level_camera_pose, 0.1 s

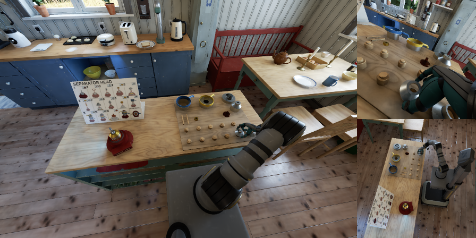R 411 681 418, -41 91 -6, -16 -1 99, 35, tips 13 7 104, 13 71 105, 5 36 60. Base. Head -8 52. Camera 725, 0 79 62, 100 0 0
R603670354459591494484499599035t500500500i500500500m500500500 B500500500 E500500

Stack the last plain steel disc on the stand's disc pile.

R594666356458591493480498598020t500503500i500497500
